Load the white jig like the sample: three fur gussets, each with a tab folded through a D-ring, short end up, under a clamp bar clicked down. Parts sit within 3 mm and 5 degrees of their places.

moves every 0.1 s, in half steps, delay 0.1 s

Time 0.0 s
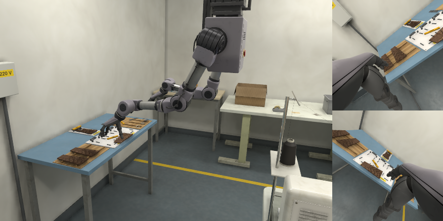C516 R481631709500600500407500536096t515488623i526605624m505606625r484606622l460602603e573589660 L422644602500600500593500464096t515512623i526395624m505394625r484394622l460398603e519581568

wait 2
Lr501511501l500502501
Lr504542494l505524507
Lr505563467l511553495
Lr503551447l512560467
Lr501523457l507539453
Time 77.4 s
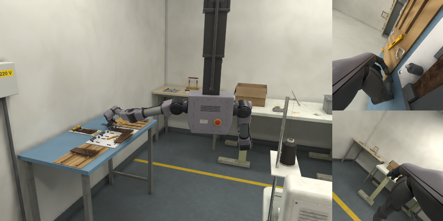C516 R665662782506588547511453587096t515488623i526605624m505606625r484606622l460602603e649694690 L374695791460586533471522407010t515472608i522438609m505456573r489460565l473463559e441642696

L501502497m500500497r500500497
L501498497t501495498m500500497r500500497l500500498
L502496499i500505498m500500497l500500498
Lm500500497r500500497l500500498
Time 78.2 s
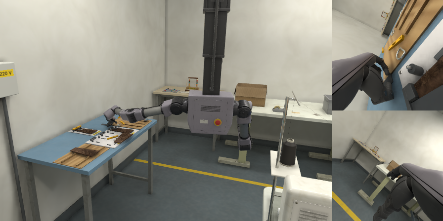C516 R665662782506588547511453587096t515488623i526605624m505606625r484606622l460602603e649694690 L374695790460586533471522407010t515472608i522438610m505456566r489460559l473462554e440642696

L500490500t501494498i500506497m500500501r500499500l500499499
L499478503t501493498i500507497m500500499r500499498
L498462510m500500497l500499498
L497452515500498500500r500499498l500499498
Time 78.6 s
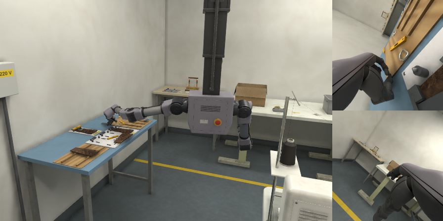C516 R665662782506588547511453587096t515488623i526605624m505606625r484606622l460602603e649694690 L374691791460586532471522407010t515472609i522438610m505456566r488458558l473461553e440641695

L489454513498488501500t501492497m500499498
L481464508498478501500
L474482498498470501500
L472496490498464501500t502492497i499508496r500500499
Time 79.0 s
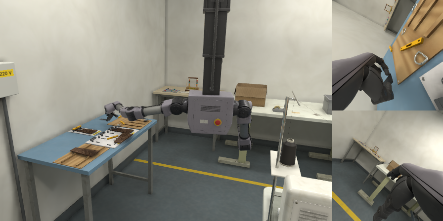C516 R665662782506588547511453587096t515488623i526605624m505606625r484606622l460602603e649694690 L371682793457586527482521404010t515472609i522438610m505455563r488457557l472460551e439639696

L472504485498462501500t502490496i499509495
L473504483498462501500t502489495i499511494
L474504480498462501500t502487495i499512494
L475504477498462501500t503486494i499513492
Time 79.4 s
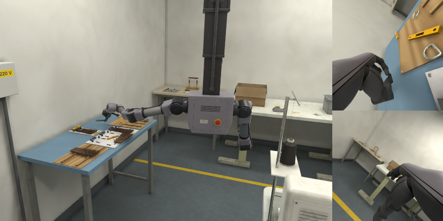C516 R665662782506588547511453587096t515488623i526605624m505606625r484606622l460602603e649694690 L365683788451586512510519402010t514472609i522438610m505455563r488457556l472460551e440642695

L476504472496462502500t503484493i499514491
L477504469496462502500
L478504466498462501500i499514492
L481504463497462499500t503486494i499513493m500500499
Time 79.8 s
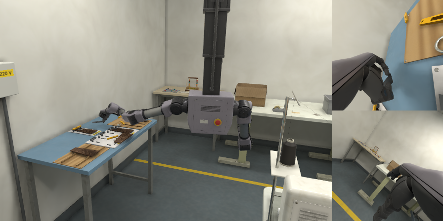C516 R665662782506588547511453587096t515488623i526605624m505606625r484606622l460602603e649694690 L360683782450586496537517409010t514472609i522439610m505455563r488457556l472460551e442646696

L480504458497462499500t503487495i499512494
L481502456497462499500t503492497i499508496l500499499
L484504452497462499500i500507496
L486504451497462499500t502491496i499508495
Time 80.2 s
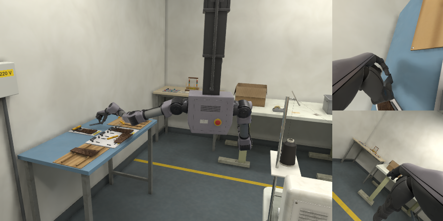C516 R665662782506588547511453587096t515488623i526605624m505606625r484606622l460602603e649694690 L356684772454587481562516423010t515472609i522439610m505455562r488457556l472460551e443647697

L486504447497462499500t502492497i500507497
L488504443497462499500t502491496i500508496
L489504440497464499500t502492497i500507497
L490502442496466497500
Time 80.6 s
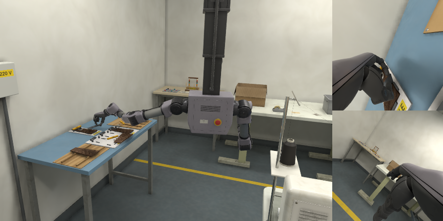C516 R665662782506588547511453587096t515488623i526605624m505606625r484606622l460602603e649694690 L353685759462587467581514443010t515472609i522439610m505455562r488457556l472459550e443647697

L491502448496470497500
L494502458497476499500t502491496
L497500468498482501500t501492497
L498500479500488500500
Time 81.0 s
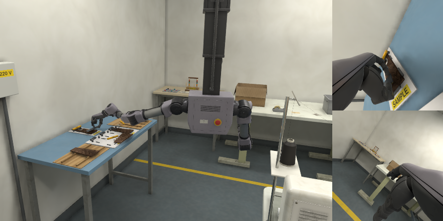C516 R665662782506588547511453587096t515488623i526605624m505606625r484606622l460602603e650694690 L352686748471587459591512461010t515472609i522438610m505455562r488457556l472459550e442647696

L500500491499494498500
Lt502492497
hold
hold
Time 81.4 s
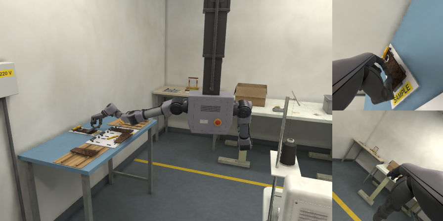C516 R665662782506588547511453587096t515488623i526605624m505606625r484606622l460602603e649694690 L352686746473587458593512465010t515472609i522438610m505455562r488457556l472459550e442646696

L499500498 B501500502
B503499511
B507497528
B511496542
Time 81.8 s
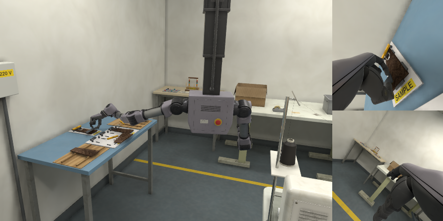C516 R663662785505588547509453588096t515488623i526605624m505606625r484606622l460602603e649694691 L350686742474587457594512467010t515472609i522438610m505455562r488457556l472459550e442646695

B512496546
B510497538
L500500500 B505498521
hold
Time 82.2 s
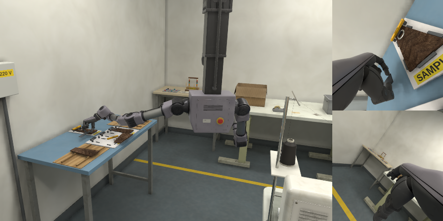C516 R648662799499588547499453588096t515488623i526605624m505606625r484606622l460602603e646694705 L343686719480587454597512479010t515472609i522438610m505455562r488457556l472459550e440646683

hold
hold
hold
hold
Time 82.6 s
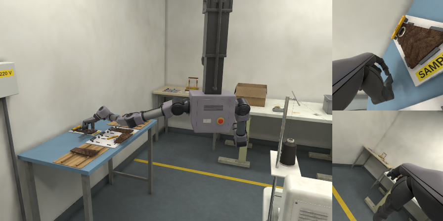C516 R648662799499588547498453588096t515488623i526605624m505606625r484606622l460602603e646694706 L343686718480587454597512479010t515472609i522438610m505455562r488457556l472459550e440646682

hold
L500520500496500502500
L501538502492502502500
L504542503492502502500i499508496
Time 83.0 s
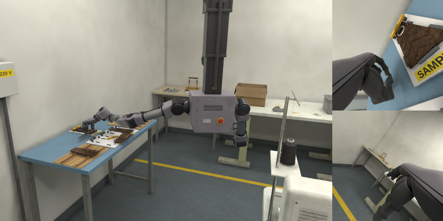C516 R648662799499588547498453588096t515488623i526605624m505606625r484606622l460602603e646694705 L343689718479586453597512479010t515472609i522438610m505455562r488457556l472459550e440648683

L501534502495502503500i499507496
L500526500
L500516500498500501500
L500506500
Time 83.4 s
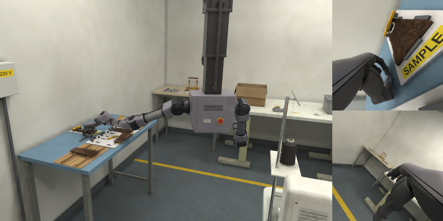C516 R648662799499588547498453588096t515488623i526605624m505606625r484606622l460602603e646694706 L343695718478584450597512477010t515472609i522438610m505455562r488457556l472459550e444653688

L500504500
Lt502491496i499509495
Lt502489496i499510495
Lt502491497i499508496
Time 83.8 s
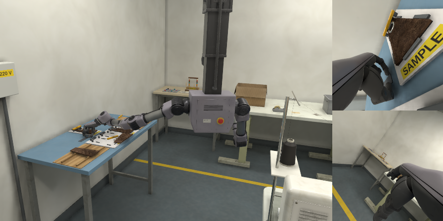C516 R648662799499588547498453588096t515488623i526605624m505606625r484606622l460602603e646694706 L343695718478583449597512477010t515472609i522438610m505455562r488457556l472459550e444653689

Lt501497499i500503499
Lt500501500i500499500
hold
Lt500502500i500499500
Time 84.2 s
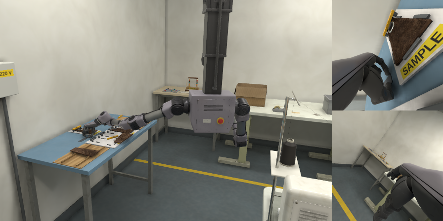C516 R648662799499588547498453588096t515488623i526605624m505606625r484606622l460602603e646694706 L343696718478583450597512477010t515472609i522438610m505455562r488457556l472459550e444653689

Li500498500
Lt500504500i500496500
Lt501506500i501490500m500501503r500501503l500501502
Lt501506500i501489500m500502507r500501505l500501504
Lt501505500i501494500m500501509r500501505l500501504
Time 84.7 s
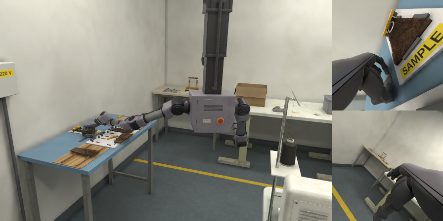C516 R648662799499588547498453588096t515488623i526605624m505606625r484606622l460602603e646694706 L343696718478583450597512477015t514475608i522435610m505455562r488457556l472459550e444653689

L500500500i500499500m500501507r500501506l500501505
L500490500t501502500i500502500m500500505r500501505l500501504
L500478500r500501504l500501504
L500462500t500499500m500499502l500501503
